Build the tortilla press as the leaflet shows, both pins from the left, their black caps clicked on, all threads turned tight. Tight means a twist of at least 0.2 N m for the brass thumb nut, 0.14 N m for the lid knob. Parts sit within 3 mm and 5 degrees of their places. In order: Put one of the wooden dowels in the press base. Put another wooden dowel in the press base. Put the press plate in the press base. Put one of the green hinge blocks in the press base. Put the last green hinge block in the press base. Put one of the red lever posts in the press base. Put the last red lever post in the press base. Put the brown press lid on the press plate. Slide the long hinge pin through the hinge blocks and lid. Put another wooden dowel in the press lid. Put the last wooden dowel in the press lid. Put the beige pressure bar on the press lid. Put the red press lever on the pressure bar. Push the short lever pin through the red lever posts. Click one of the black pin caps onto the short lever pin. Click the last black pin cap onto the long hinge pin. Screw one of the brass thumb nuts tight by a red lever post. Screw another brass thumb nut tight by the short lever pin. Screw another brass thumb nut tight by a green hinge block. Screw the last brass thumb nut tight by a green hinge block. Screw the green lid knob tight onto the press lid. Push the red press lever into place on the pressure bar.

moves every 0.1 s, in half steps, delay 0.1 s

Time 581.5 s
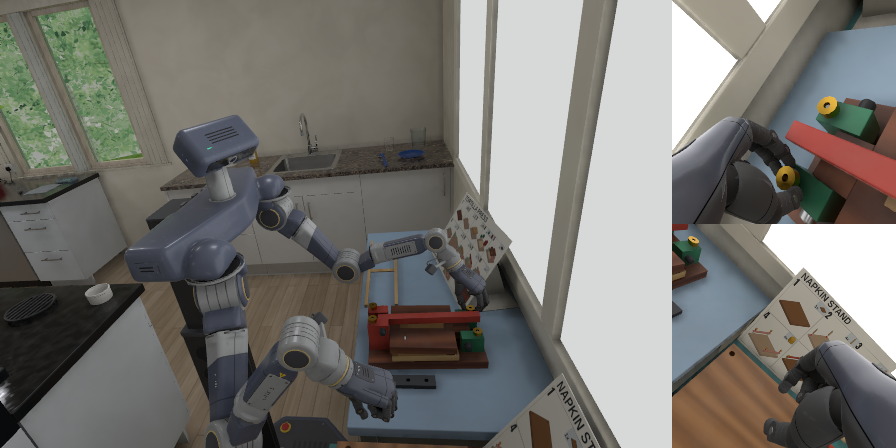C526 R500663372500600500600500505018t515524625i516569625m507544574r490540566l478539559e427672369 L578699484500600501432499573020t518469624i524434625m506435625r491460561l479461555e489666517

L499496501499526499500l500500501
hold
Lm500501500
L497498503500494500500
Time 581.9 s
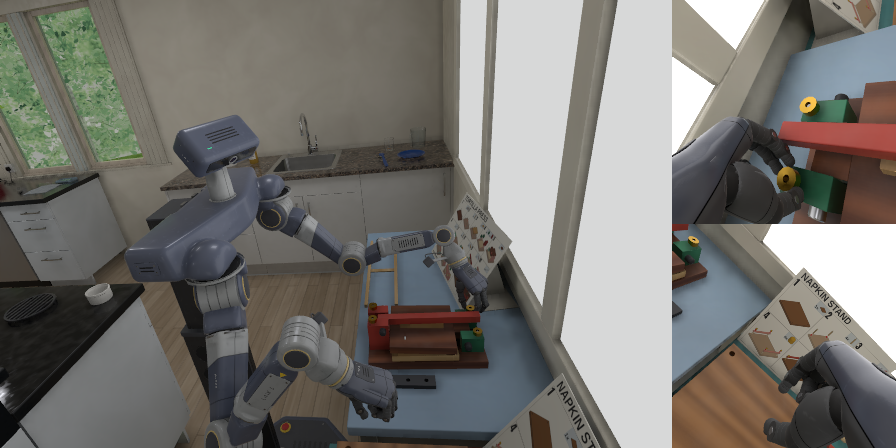C526 R500663372500600500600500505018t515524625i516569625m507544574r490540566l478539559e427672369 L578699483500600500441500581022t518470624i524432625m506433625r491460562l479461556e491664518

L497500503500458500500i500501501
L497500500500418500500
L496498499500398500500i500501500
L497496497500394500500
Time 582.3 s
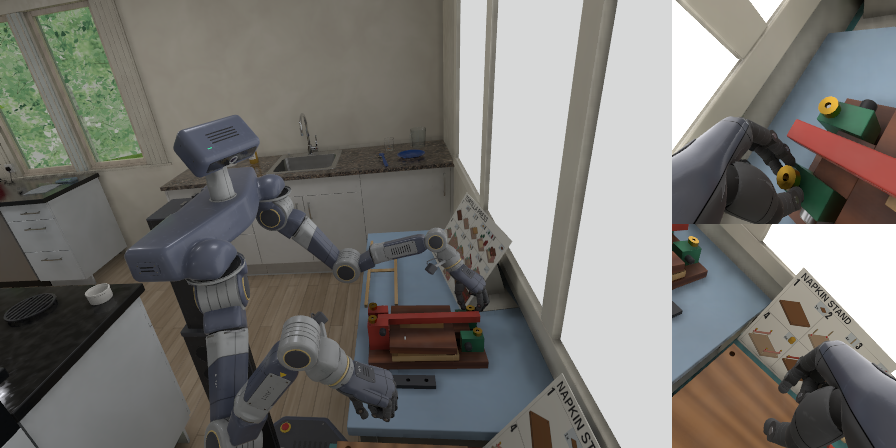C526 R500663372500600500600500505018t515524625i516569625m507544574r490540566l478539559e427672369 L578699484500600500414500551022t518470624i524433626m506434625r491460562l479461556e486670516

L499498499500394500500
L500500500500394500500t497501500i500501500m501500500r500500502l500500502
L499500501503392500500t497497500r499500504l500500504
L499498501503390500500t498498500i500502500m500501500l500500503
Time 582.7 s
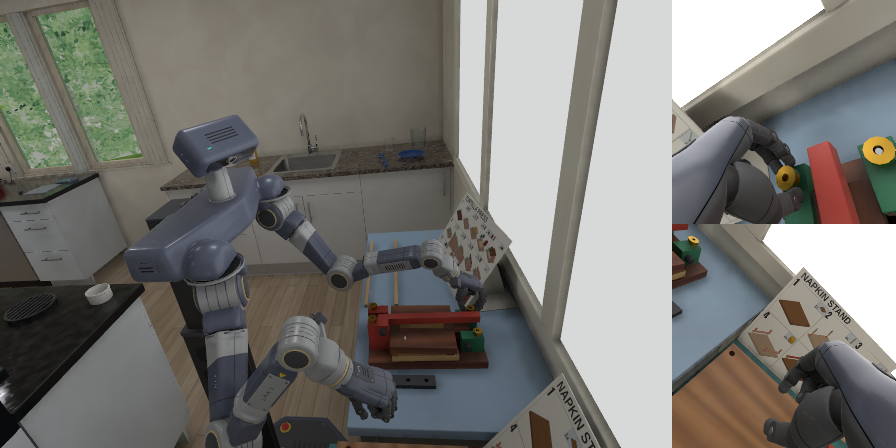C526 R500663372500600500600500505018t515524625i516569625m507544574r490540566l478539559e427672369 L578699483499600500406499465022t516470624i524433626m506433625r490460564l479461558e484669505

L499496501501416499500t500493498i500504499m500503499r499500500l501500500
L499496501501462499500t502490497i499505498m500506498r500500497l501500497
L497498503500520500500
L496498504500574500500t502492498r500500497l501500497
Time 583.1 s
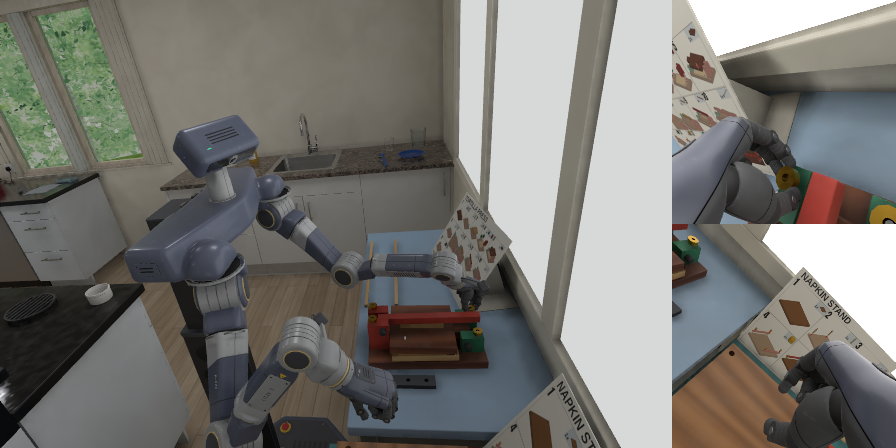C526 R500663372500600500600500505018t515524625i516569625m507544574r490540566l478539559e427672369 L578699483500600500421500439018t515468624i524435625m506434625r490460563l479461557e487664500

L496496504500602500500t501494499i500504500m500503500r500500497
L497496503500606500500l500500498
L499498501500606500500t499493498i499506499m500504499r500499497l500500498
L499498501499608499500t499492497m500505498l500500498
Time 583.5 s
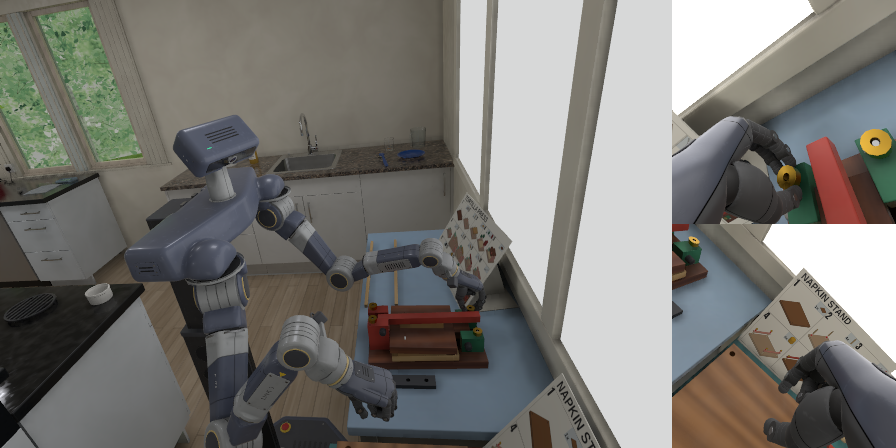C526 R500663372500600500600500505018t515524625i516569625m507544574r490540566l478539559e427672369 L578699483499600501400499501019t517468624i524434626m506434626r490460560l479461554e482672508

L497498503499608499500t500495499i499503499m500503499r500500499l500500499
L497496503499606499500t501499500i500499500m500500501r500501501l500500501
L499496501499574499500t501501500i501498500m500498500
L497498500499492499500t500502500i501497500m500497500
